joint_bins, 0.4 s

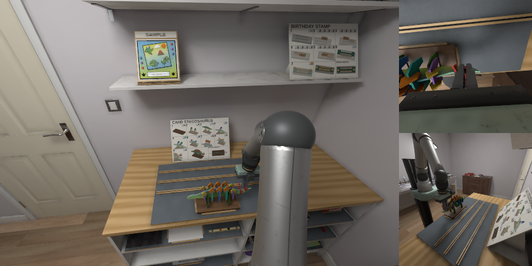R joints 17 31 -2 109 1 40 -19, 506 -153 952, 0 0 -100, 0 -100 0, 3. Torso joints 571. Base. Camera 21 139 1603, 83 -10 -55, -12 -99 0

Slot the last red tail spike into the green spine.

128 132 128 129 128 124 128 0 128 128 128 128
